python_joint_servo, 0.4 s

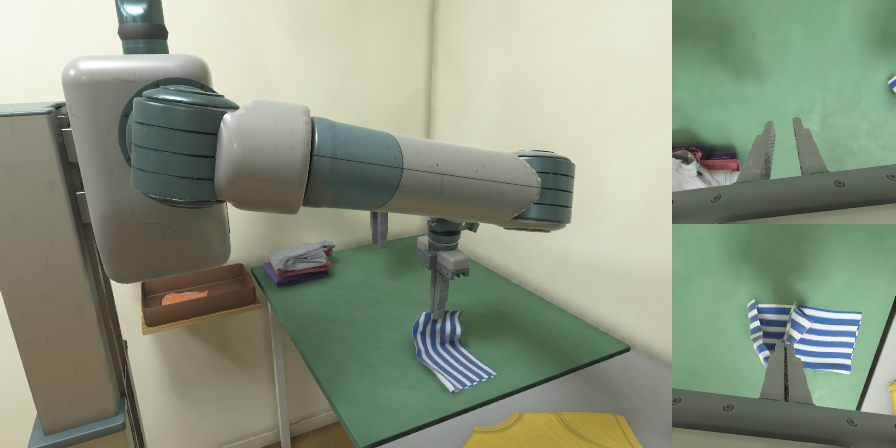R joints 79 12 -106 87 80 -69 78, 587 18 880, 0 5 -100, 0 -100 -5, 2. L joints 58 49 -64 95 69 -92 41, 614 346 932, 0 0 -100, 0 -100 0, 27. Torso joints 825. Base. Camera 33 -731 1414, 36 87 -33, 92 -39 -3
right.servo_j([1.382, 0.214, -1.847, 1.523, 1.403, -1.200, 1.357])
right.gripper.move(0.002)
left.servo_j([1.004, 0.855, -1.110, 1.662, 1.211, -1.609, 0.716])
left.gripper.move(0.027)
torso.move(0.825)
base.move(0.000, 0.000, 0.000)

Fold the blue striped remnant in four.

right.servo_j([1.367, -0.006, -1.893, 1.310, 1.413, -1.322, 1.380])
right.gripper.move(0.000)
left.servo_j([1.004, 0.854, -1.110, 1.663, 1.211, -1.609, 0.718])
